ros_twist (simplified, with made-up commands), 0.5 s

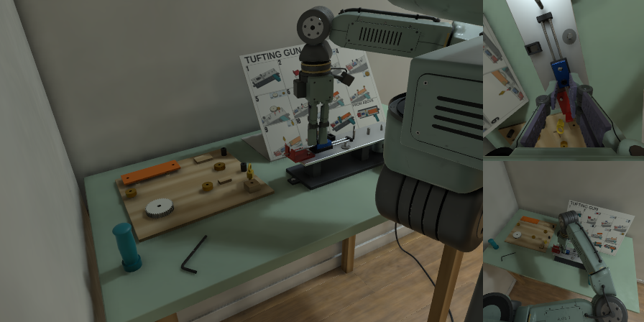R 605 -184 110, 0 0 -100, -89 45 0, 18. Base. Camera 58 382 457, 75 -48 -46, -58 -81 -9

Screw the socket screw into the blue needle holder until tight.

twist: {linear: {x: -0.001, y: 0.002, z: -0.003}, angular: {x: 0.00, y: 0.00, z: 0.29}}
gripper: {position: 0.000}
cmd_vel: {linear: {x: 0.000, y: 0.000}, angular: {z: 0.000}}
